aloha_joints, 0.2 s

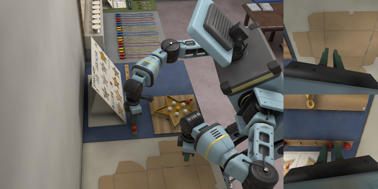R joints 122 -4 -99 56 95 -82 39, 590 49 30, 0 1 -100, -35 94 1, 21. L joints 138 80 -98 135 -82 93 -132, 361 338 112, -1 0 -100, 13 99 0, 16. Torso joints 326. Base. Camera 569 1186 1222, -1 -74 -67, -100 0 1
[2.417, 1.388, -1.717, 2.359, -1.437, 1.631, -2.301, 0.15, 2.137, -0.068, -1.723, 0.971, 1.658, -1.436, 0.674, 0.19, 0.326, 0.000, 0.000, 0.000]

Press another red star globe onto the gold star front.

[2.420, 1.389, -1.715, 2.360, -1.434, 1.634, -2.301, 0.15, 2.180, -0.061, -1.716, 0.991, 1.687, -1.461, 0.683, 0.09, 0.325, 0.000, 0.000, 0.000]
